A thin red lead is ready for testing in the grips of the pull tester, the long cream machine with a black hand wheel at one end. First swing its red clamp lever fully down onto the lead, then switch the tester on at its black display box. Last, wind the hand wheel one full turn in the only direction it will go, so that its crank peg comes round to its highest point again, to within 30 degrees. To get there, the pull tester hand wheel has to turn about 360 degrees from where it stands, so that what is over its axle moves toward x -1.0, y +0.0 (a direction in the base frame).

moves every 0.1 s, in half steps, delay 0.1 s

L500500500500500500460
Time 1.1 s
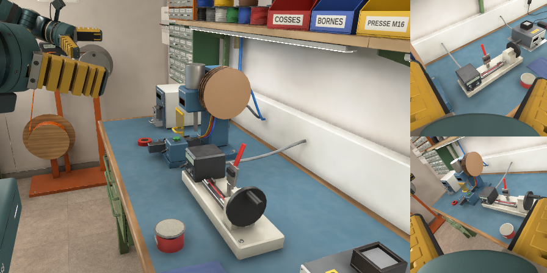C521 R459518351539515591586530459087e363479318 L420526490595526484476529407087e326477437

L509502497500500500460
L523508493500500500460
L544516487500500500460
L564524483500500500470
L580532480499498502500
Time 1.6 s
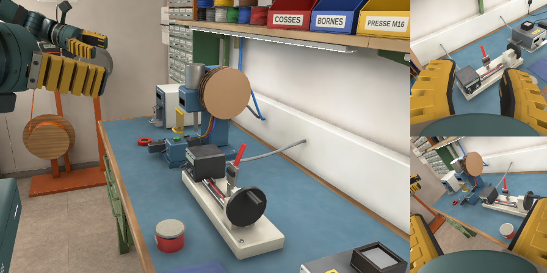C521 R459518351539515591586530459087e363479318 L429529487595526484476529407049e329477442

L589536479496496505500
L594540476492492510500
L594544478491486514500
L594546478490482518500
L594550478487482519500
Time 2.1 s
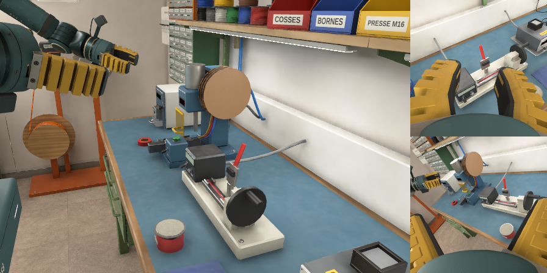C521 R459518351539515591586530459087e363479318 L451539482594533489481522404040e340477453

L593552480487484519500
L592552484487484519500
L592554484487482519500
L590556483487482519500
L590560483487482519500
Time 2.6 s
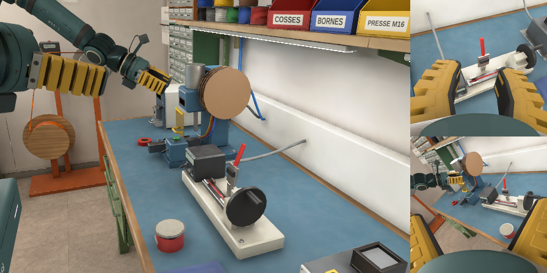C521 R459518351539515591586530459087e363479318 L477554476587550498494507400040e366483466

L587560486487484519500
L587560486489484520500
L587564491489482520500
L585564490488482517500
L582566493488482517500
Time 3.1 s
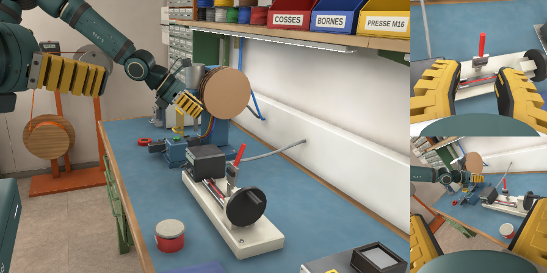C521 R459518351539515591586530459087e363479318 L500571472576564503508495400040e394492464

L582570495487482519500
L582572495487484519500e587572503
L573568497490484518500e577576509
L565564500491484514500e568574504
L554556503492488510500e557568500
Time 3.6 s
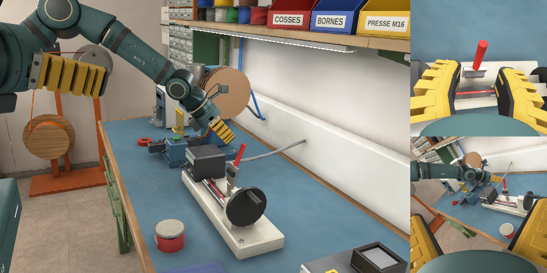C521 R459518351539515591586530459087e363479318 L519588471565576506522488403040e412506464

L543548504493492508500e544560502
L531536502496494505500e530546504
L520524504e519532506
L510514501
L504506501
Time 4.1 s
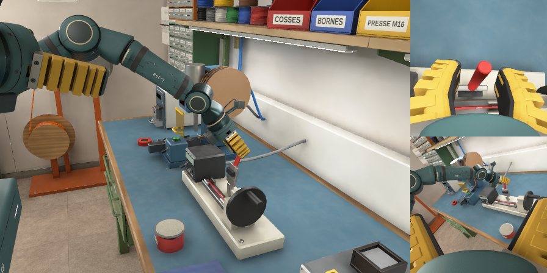C521 R459518351539515591586530459087e363479318 L528598471560580506529486405040e423520465

hold
hold
L500500500500500500468
hold
hold
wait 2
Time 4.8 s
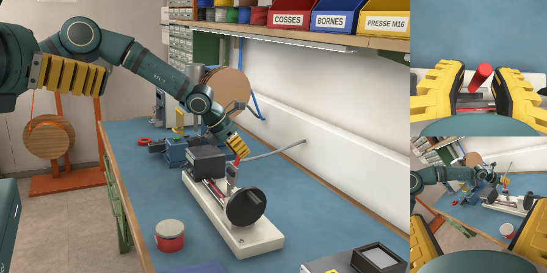C521 R459518351539515591586530459087e363479318 L528598471560580506529486405013e423521465

hold
L497500501
L487496496
L472494489499500502497
L452494480
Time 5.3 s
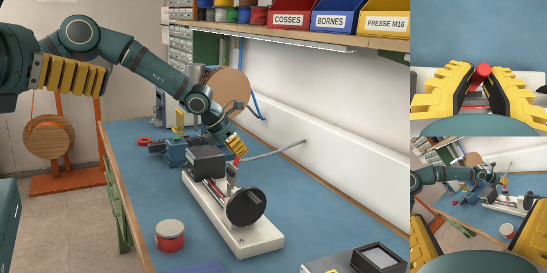C521 R459518351539515591586530459087e363479318 L526598470560580506528486405013e422520465

L437500473
L428512470499500504500
L426526469
L433540472499500504500
L439552474497500503500
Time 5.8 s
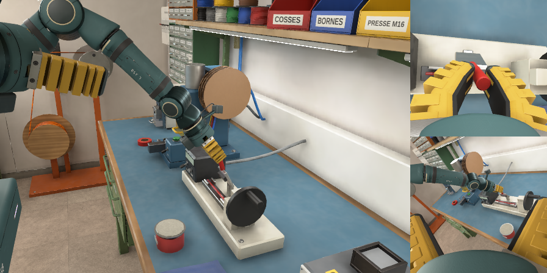C521 R459518351539515591586530459087e363479318 L508601462559581506528486405010e416506456

L446562478499500504500
L456568481499500504500
L469564486499500504500
L482554492
L489544494
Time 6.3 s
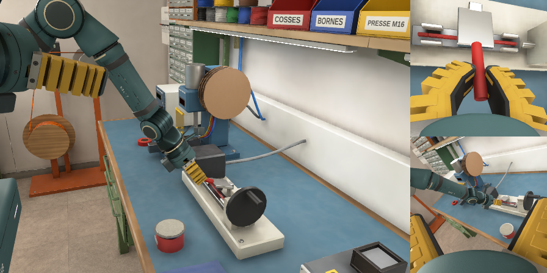C521 R459518351539515591586530459087e363479318 L497616458557582505529486405011e422507443

L493534496499500504500
L496524499
L500516500
hold
hold
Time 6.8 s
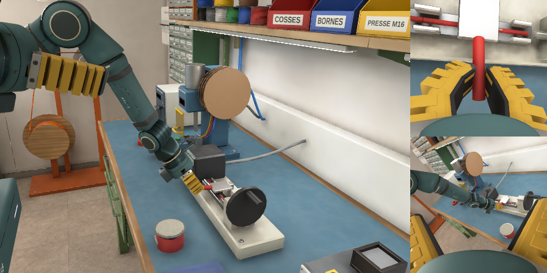C521 R459518350539515591586530459087e363479318 L496621458557582505530486406012e425510440

hold
hold
L500506500499502502511
hold
hold
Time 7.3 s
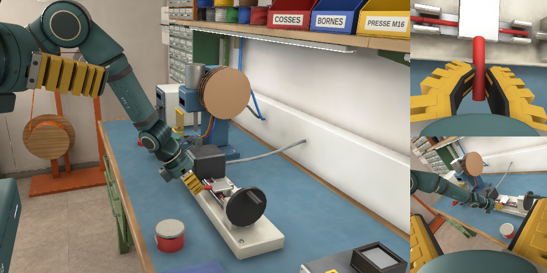C521 R459518350539515591586530459087e363479318 L496621458556583505530486406012e425510441

hold
hold
hold
R502502501 L498496499
R513508511497496497500 L495484496
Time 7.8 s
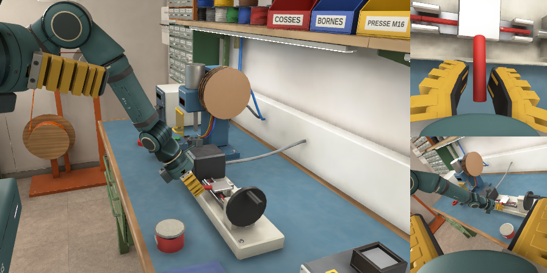C521 R459518351539515591586530459087e363479318 L496622458556583505529486405025e425511441

R526516523491492495500 L487466496501502498500
R544528538486490491500 L471448499504504495500e463452498
R560538549481486487500 L455446510506508494500e457448496
R569548554480482485500 L447478539509512490500
R574554556478480484500 L447520567512516489500
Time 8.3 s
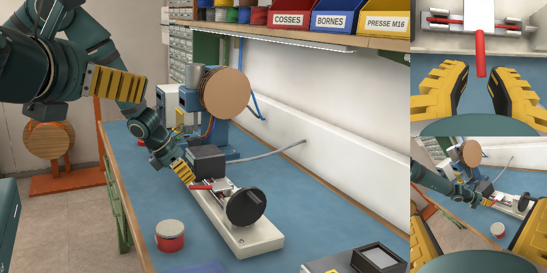C521 R469524359531523592592519464087e376477315 L489612459559580505524488404025e418502441

R579560560476480484500 L452550583512518489500
R576562558476482484500 L462560584512516489500
R572566555474482483500 L471562583512516489500
R574566552475482481500 L479558577510514489500
R574568552477480482500 L488550568507510492500
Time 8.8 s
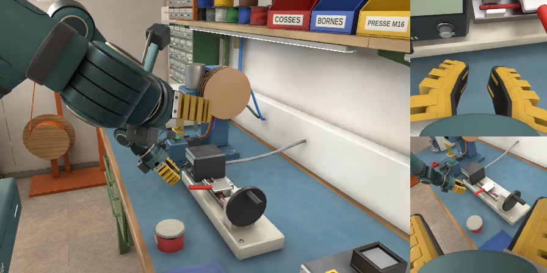C521 R489541374519539590598498480087e406479314 L478625480568573504509497400025e424511448

R574572552476480484500 L495538559506508494500
R572572551476482484500 L505522548
R570572548476482484500 L509508537
R569574548474482483500 L509492524
R569578548475480481500 L508478513
